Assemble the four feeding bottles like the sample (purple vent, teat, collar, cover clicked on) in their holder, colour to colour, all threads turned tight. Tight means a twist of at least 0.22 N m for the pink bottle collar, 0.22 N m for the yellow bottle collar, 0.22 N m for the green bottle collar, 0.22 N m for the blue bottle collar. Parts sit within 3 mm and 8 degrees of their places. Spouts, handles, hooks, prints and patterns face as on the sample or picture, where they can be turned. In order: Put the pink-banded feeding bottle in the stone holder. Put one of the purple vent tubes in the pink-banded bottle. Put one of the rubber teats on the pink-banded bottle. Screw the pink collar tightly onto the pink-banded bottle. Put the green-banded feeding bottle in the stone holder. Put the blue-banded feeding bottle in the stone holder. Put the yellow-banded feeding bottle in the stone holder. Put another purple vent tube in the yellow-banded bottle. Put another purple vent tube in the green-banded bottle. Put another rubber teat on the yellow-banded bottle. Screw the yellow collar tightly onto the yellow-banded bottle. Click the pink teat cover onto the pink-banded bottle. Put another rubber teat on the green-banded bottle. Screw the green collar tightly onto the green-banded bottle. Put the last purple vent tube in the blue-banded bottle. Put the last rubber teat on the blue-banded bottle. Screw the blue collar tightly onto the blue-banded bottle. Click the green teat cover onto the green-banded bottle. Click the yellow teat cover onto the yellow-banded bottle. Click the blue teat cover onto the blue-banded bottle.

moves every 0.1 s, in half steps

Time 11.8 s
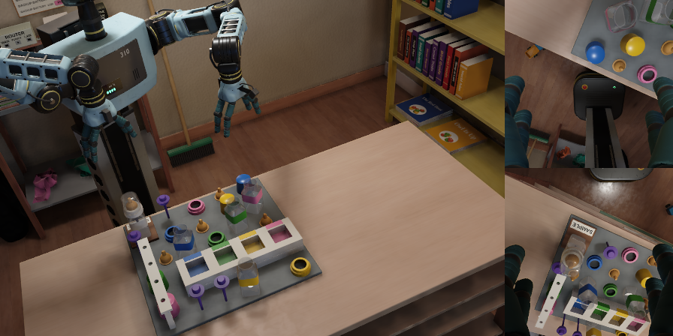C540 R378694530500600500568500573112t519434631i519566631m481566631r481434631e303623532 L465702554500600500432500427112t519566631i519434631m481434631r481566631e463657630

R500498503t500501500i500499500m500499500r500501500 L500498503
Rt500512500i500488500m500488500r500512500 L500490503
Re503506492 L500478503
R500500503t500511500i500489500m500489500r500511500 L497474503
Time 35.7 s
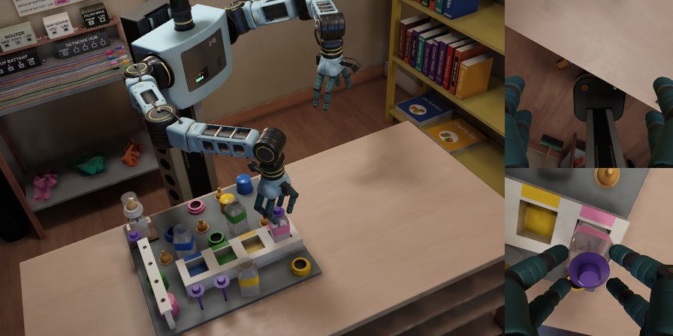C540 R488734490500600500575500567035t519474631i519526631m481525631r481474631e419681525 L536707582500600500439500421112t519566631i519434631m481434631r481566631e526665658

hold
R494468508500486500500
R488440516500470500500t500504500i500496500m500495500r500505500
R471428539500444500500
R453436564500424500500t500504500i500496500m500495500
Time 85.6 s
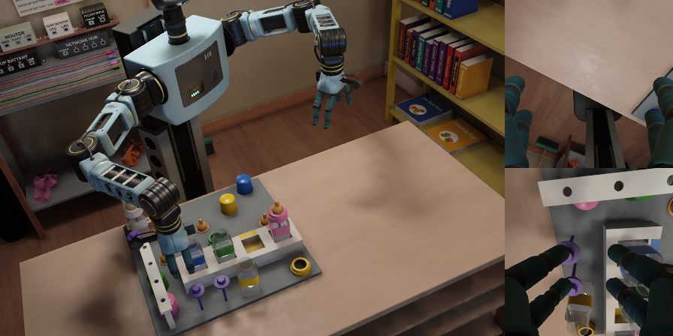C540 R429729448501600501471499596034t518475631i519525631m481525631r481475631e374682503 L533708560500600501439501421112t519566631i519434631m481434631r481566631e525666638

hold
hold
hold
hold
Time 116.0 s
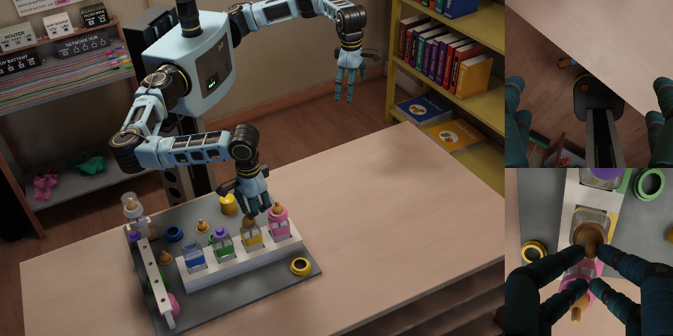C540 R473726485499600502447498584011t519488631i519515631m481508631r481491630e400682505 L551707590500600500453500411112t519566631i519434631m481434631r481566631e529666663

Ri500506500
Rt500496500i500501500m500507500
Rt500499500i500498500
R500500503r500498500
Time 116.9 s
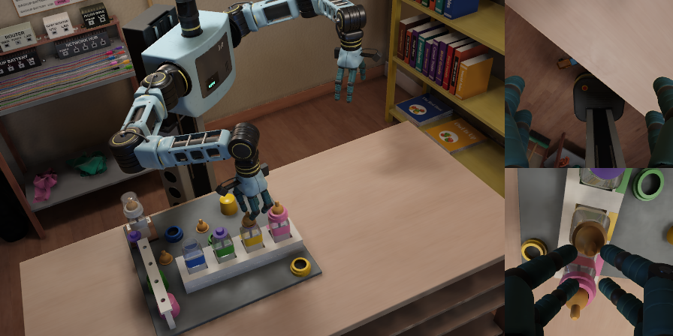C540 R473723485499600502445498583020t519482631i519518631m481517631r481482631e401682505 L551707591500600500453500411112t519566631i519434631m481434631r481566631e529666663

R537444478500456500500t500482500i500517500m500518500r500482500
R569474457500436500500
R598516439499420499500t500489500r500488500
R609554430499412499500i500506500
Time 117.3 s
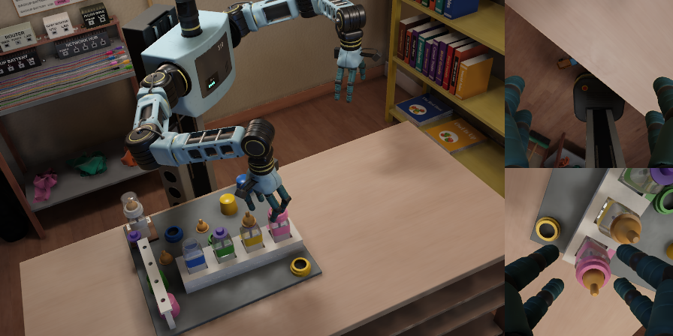C540 R484720478499600503420497560052t519465631i519533631m481534631r481466631e412681504 L551707591500600500454500411112t519566631i519434631m481434631r481566631e529666663

R606584432497408497500
R593606439495408497500
R566626457495410497500
R538638474495412497500
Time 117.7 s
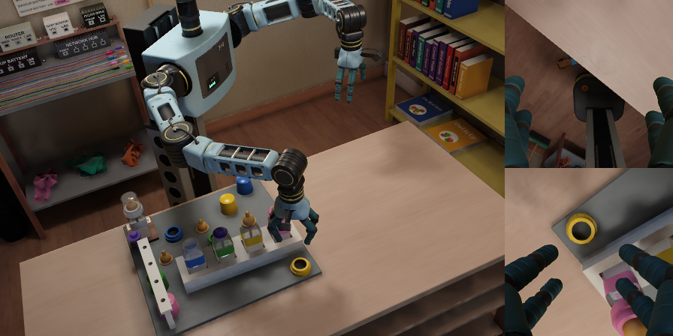C540 R498737469499600502401498515054t519465631i519535631m481535631r481465631e432684508 L551707591500600500453500411112t519566631i519434631m481434631r481566631e529666663

R516634488496422496500
R504616496497434497500
R500578500497456497500
R499542501
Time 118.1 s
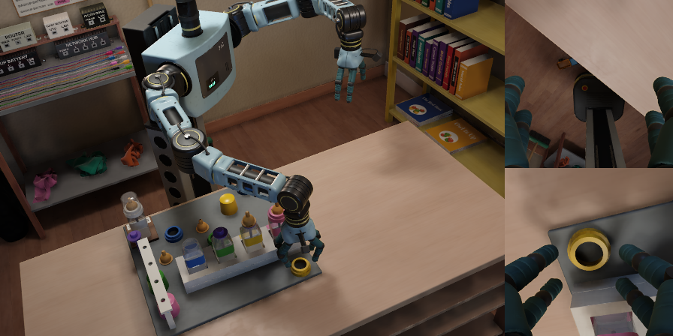C540 R500754468500600501402500482054t519465631i519535631m481535631r481465631e436691510 L551707591500600500453500411112t519566631i519434631m481434631r481566631e529666663

hold
hold
hold
hold
R498522504
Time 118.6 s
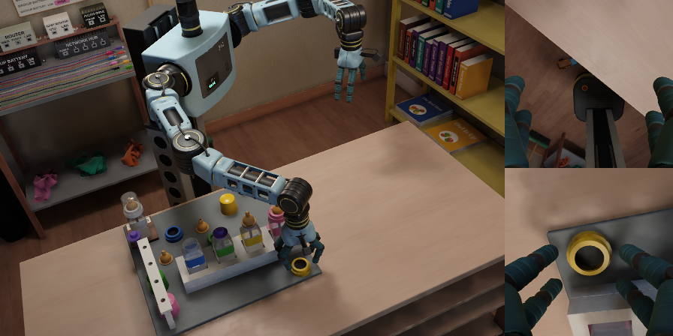C540 R500755468500600500402500479054t519465631i519535631m481535631r481465631e436692510 L551707591500600500454500411112t519566631i519434631m481434631r481566631e529666663

R497542505499498501500t500505500i500495500m500495500r500505500
R497552505
R496546504t500505500i500495500m500495500r500505500
R497530503499500499500t500505500i500495500m500495500r500505500
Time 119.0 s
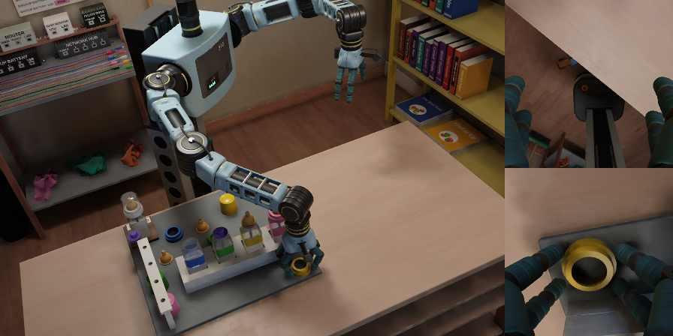C540 R499763468499600500402499478045t519470631i519531631m481531631r481470631e437695511 L551707591500600500453500411112t519566631i519434631m481434631r481566631e529666663

Rt500505500i500495500m500495500r500505500
Rt500505500i500495500m500495500r500505500
Rt500501500i500498500m500499500r500501500
Rt500506499i500491498m500491498r500508498
Rt500510497i500483496m500484496r500516496
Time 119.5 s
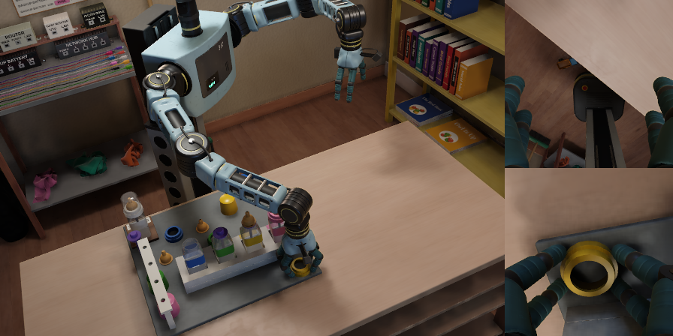C540 R500764468500600500402500479039t519473631i519528631m481528631r481472631e437696511 L551707591500600500454500411112t519566631i519434631m481434631r481566631e529666663

Rt500514496i500479494m500479494r500521494
Rm500481494r500520494
R498496504500498500500t500512497
R498476504500488500500
R500450503500474500500
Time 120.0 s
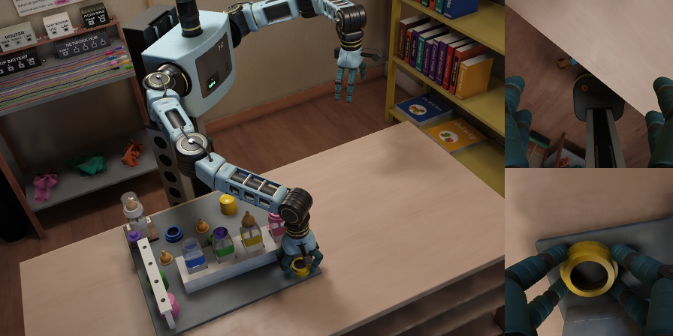C540 R500763468500600500403500477036t519474630i519527631m481526631r481474631e437696511 L551707591500600500453500411112t519566631i519434631m481434631r481566631e529666663

R499422501500448500500
R497406503500424500500
R497398505500408500500
R493398507500400500500
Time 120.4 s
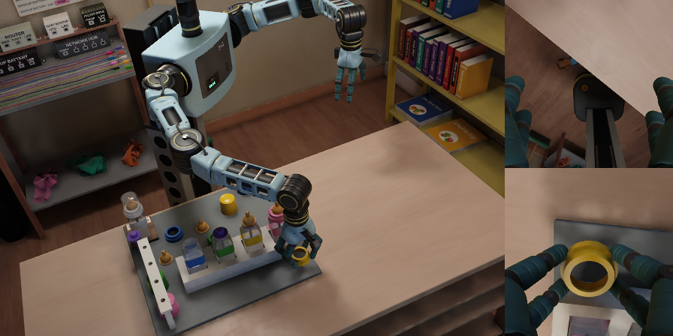C540 R500750468500600500416500446036t519474630i519527631m481526631r481474631e434690509 L551707591500600500453500411112t519566631i519434631m481434631r481566631e529666663

R488398511501398501500
R481400512501396501500
R469404517501396501500e469458490 Le500502494
R461408522500394500500
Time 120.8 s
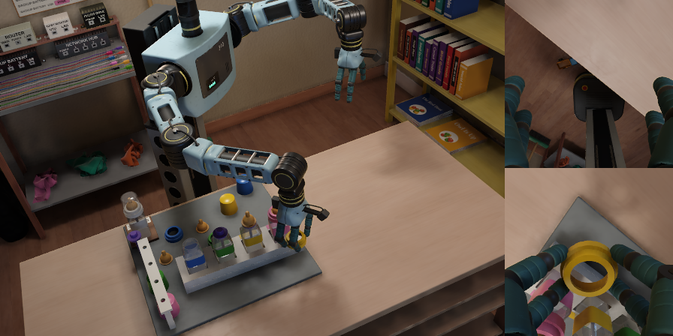C540 R497735469500600500458500409036t519474630i519527631m481526631r481474631e430684507 L551707591500600500453500411112t519566631i519434631m481434631r481566631e529666663

R447418528500396500500
R437428535501396501500
R427440538501396501500
R420450542501396501500
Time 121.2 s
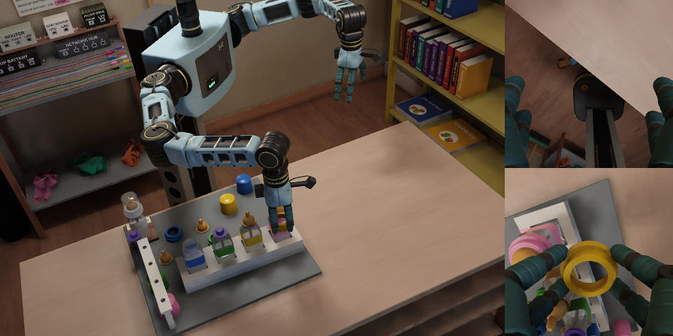C540 R489723473500600499514499401036t519474630i519527631m481526631r481474631e419680505 L551707591500600500453500411112t519566631i519434631m481434631r481566631e529666663

R415462546501394501500
R412470546501396501500
R417484545501398501500
R424496541501406501500
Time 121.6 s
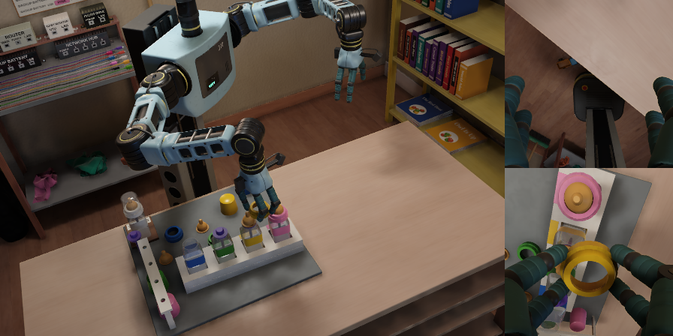C540 R476718480501600499565499424036t519474630i519527631m481526631r481474631e404680504 L551707591500600500453500411112t519566631i519434631m481434631r481566631e529666663

R446504530501432501500
R469504520
R487502509
hold
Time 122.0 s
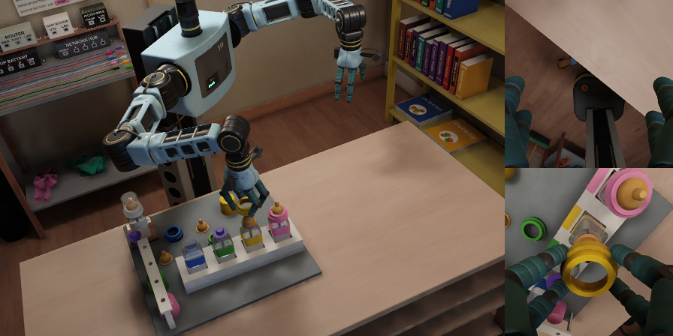C540 R469718483500600499584499446036t519474630i519527631m481526631r481474631e397681505 L551707591500600500454500411112t519566631i519434631m481434631r481566631e529666663

hold
hold
R498528504500486500500
R498556504500472500500
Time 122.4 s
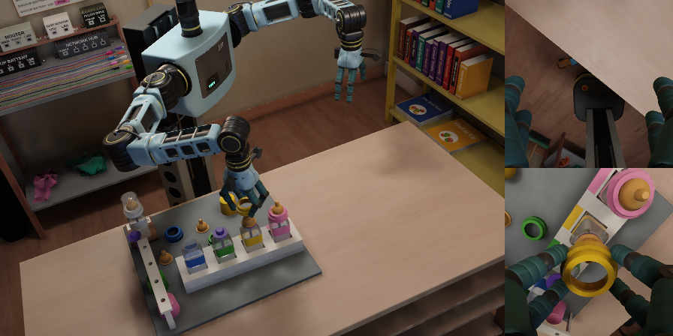C540 R469719483500600500585500447036t519474630i519527631m481526631r481474631e397681505 L551707591500600500453500411112t519566631i519434631m481434631r481566631e529666663

R498572504500466500500
R499570501499470499500
R499556501499480499500
R499540501
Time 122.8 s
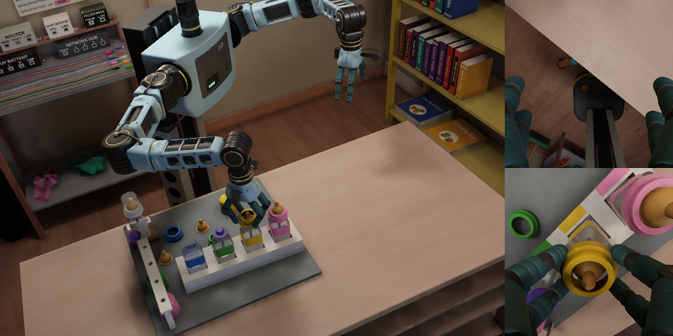C540 R469730483500600500592500462036t519474630i519527631m481526631r481474631e395683505 L551707591500600500453500411112t519566631i519434631m481434631r481566631e529666663

R498524504
R498512504500498500500
hold
hold
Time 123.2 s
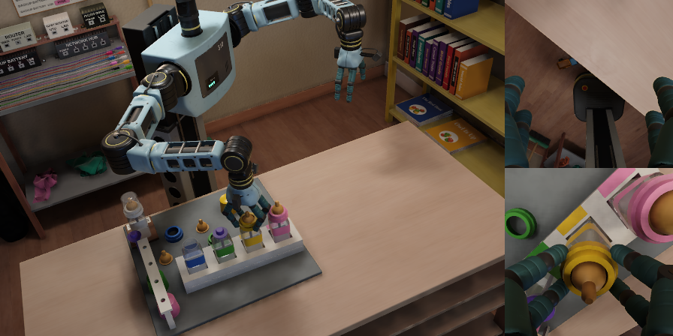C540 R469733483501600499593499464036t519474630i519527631m481526631r481474631e395684506 L551707591500600500454500411112t519566631i519434631m481434631r481566631e529666663

hold
R499504501500548500500
R500504503500598500500
R500504503500638500500
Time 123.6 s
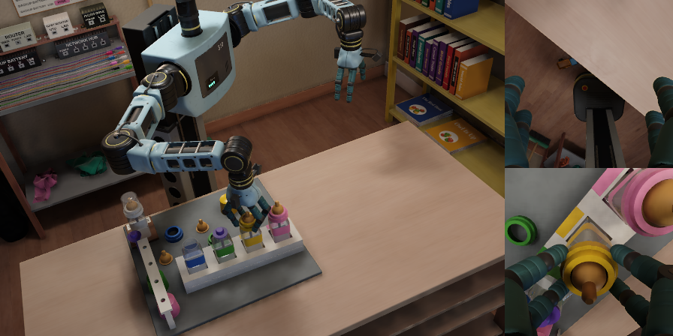C540 R469733483501600499585499447036t519474630i519527631m481526631r481474631e395684506 L551707591500600500453500411112t519566631i519434631m481434631r481566631e529666663

R500504503500656500500
R499504501500662500500
R499504501500664500500e504496499
R499504501500664500500
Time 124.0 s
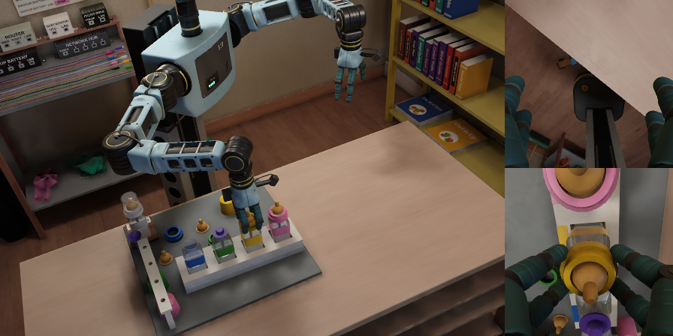C540 R469733483500600499517499401036t519474630i519527631m481526631r481474631e395684505 L551707591500600500453500411112t519566631i519434631m481434631r481566631e529666663

R499504501500664500500
R499504501500664500500t499511497i501481494m501481494r501518494
R499504501500664500500i501481494m501481494r501518494
R499504501501664501500i501481494m501481494r501518494
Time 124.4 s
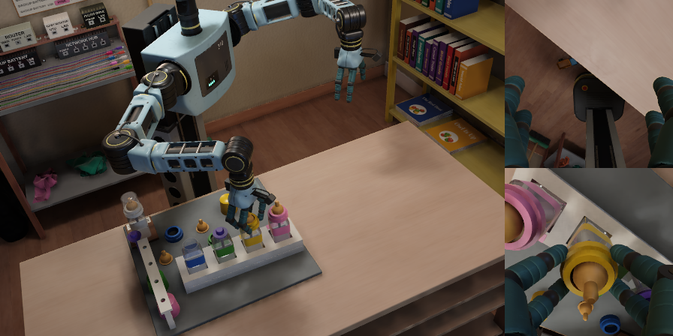C540 R469733483500600500435500424036t519474630i519526631m481526631r481474630e396684505 L551707591500600500453500411112t519566631i519434631m481434631r481566631e529665663

R499504501501664501500i501481494m501481494r501519494
R500504503501664501500i501481494m501482494r501519494
R498504504500664500500i501481494m501482494r501519494
R498504504499664501500i501481494m501482494r501519494e501496499 Le499500496
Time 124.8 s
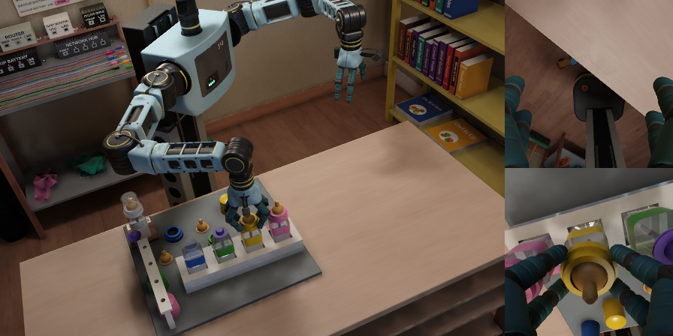C540 R469733483500600501400500502036t519474630i519526631m481526630r481474630e396684505 L551707591500600500453500411112t519566631i519434631m481434631r481566631e529665663

R497504503499664501500i501481494m501482495r501519495
R499504501501664501500i501481494m501482495r501519495
R499504501500666500500i501481494m501482495r501519495
R500504503500666500500i501482495m501482495r501519495
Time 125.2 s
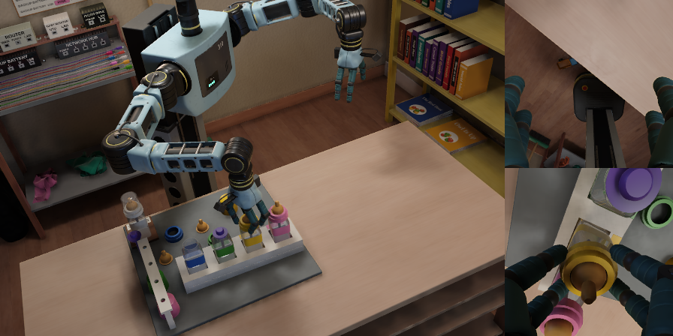C540 R469733483500600501438500578036t519474630i519526631m481526630r481474630e395684505 L551707591500600500454500411112t519566631i519434631m481434631r481566631e529665663

R500504503500664500500i501482495m501482495r501519495
R500504503500664500500i501481494m501482495r501519494
R499504501501664499500i501481494m501482495r501519494
R499504501500664500500i501481494m501482495r501519494
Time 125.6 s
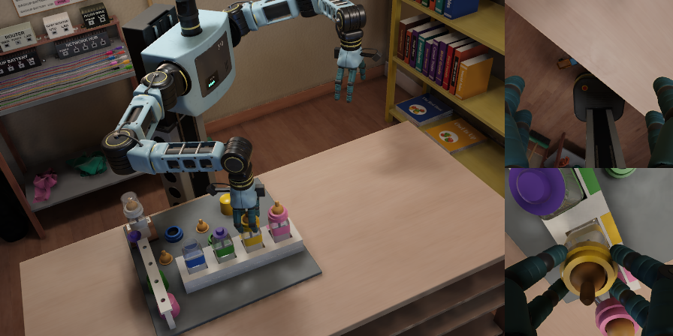C540 R469733483501600500521500598036t519474630i519526631m481526630r481474630e395684506 L551707591500600500453500411112t519566631i519434631m481434631r481566631e529665663

R499504501500664500500i501482495m501482495r501519495
R499504501500664500500i501482495m501482495r501519495
R499504501500660500500i501481495m501482495r501519495e503494500 Le499500496
R499504501501638499500i501481494m501482494r501519494
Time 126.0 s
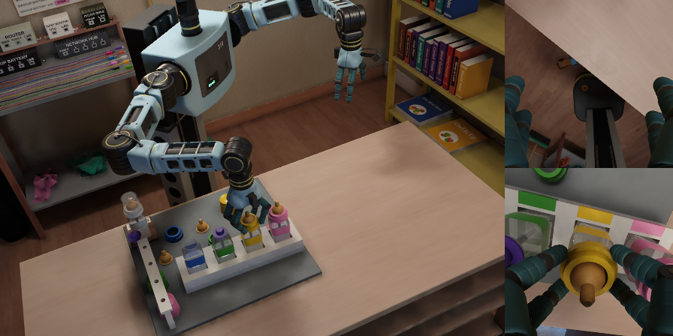C540 R469734483501600499588500547036t519474630i519526631m481526630r481474630e395684506 L551707591500600500454500411112t519566631i519434631m481434631r481566631e529665663

R499504501500608500500t500509498i501486496m501486496r501514496
R499500501500568500500t500503499i500495499m500495499r500505499
R499498501500532500500t500499500i500501500m500501500r500499500
R499498501500490500500t500497500i500503500m500503500r500497500
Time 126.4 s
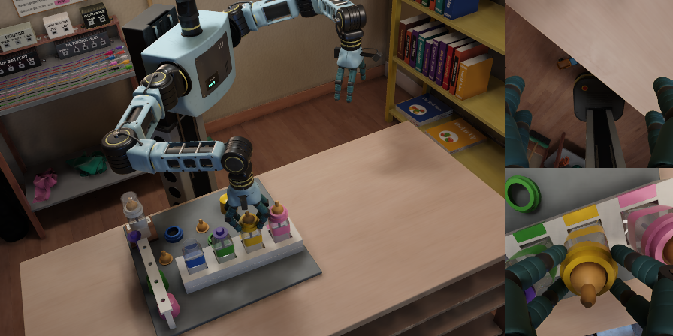C540 R469734483500600499600500502038t519473630i519527631m481527630r481473631e395683506 L551707591500600500453500411112t519566631i519434631m481434631r481566631e529665663

R498498504500454500500t500496500i500504500m500504500r500496500
R498498504500414500500
R498498504500384500500t500497500
R500498503500362500500i500502500m500502500r500498500
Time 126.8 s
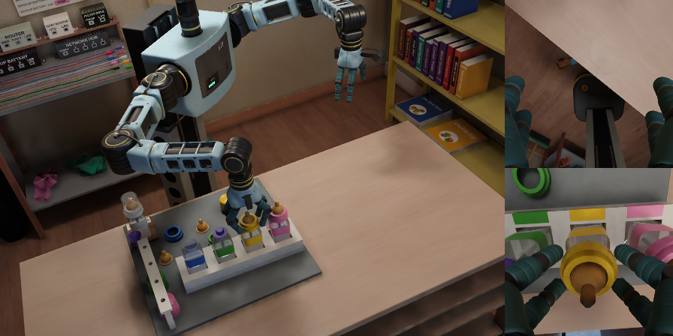C540 R469734483501600500593499538045t519469630i519531631m481531630r481469630e395683506 L551707591500600500453500411112t519566631i519434631m481434631r481566631e529665663

R500498503500354500500
R500498503500350500500t500499501m500502501
R500498503500350500500
R499498501500348500500r500499501
